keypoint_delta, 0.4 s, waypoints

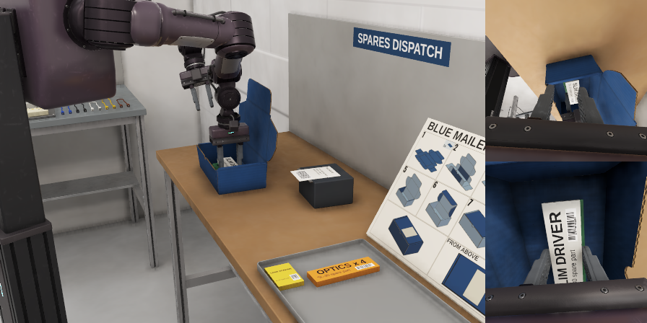R -56 553 1510, 0 100 0, -96 0 -29, 44. L -139 418 1716, 21 88 -43, 98 -20 7, 34. Base. Camera 1447, -1 34 94, 100 3 0

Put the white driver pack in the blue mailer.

R500508499512501504485501496 L499500500501500501501500501 B500500500
